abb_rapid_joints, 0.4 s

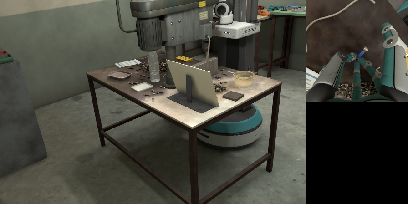R joints 61 45 103 1 31 -135, 316 -460 53, 1 0 -100, 30 96 0, 7, tips 0 -11 146, 90 -29 145, 7 9 146, -7 10 146, -89 -29 145. Torso joints 659. Base. Camera 1808 1488 728, -51 -75 -42, -80 60 -9
MoveAbsJ [61.2,45.0,103.1,1.1,31.4,-134.9], vmax, fine, tool0;
g_MoveTo 6.8;
Set_thumb [0.0,-11.1,145.7];
Set_index [89.5,-29.3,144.6];
Set_middle [6.6,9.1,145.8];
Set_ring [-7.2,9.5,145.8];
Set_little [-88.9,-28.6,145.0];
Set_torso [659.4];
Set_base [0.0,0.0,0.0];

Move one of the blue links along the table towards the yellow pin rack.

MoveAbsJ [71.5,43.5,109.2,0.7,27.0,-144.9], vmax, fine, tool0;
g_MoveTo 0.0;
Set_thumb [0.0,-2.1,140.4];
Set_index [89.3,-29.2,144.7];
Set_middle [0.9,2.0,140.8];
Set_ring [-2.5,3.4,141.9];
Set_little [-88.5,-28.5,145.1];
Set_base [-0.2,0.1,0.0];
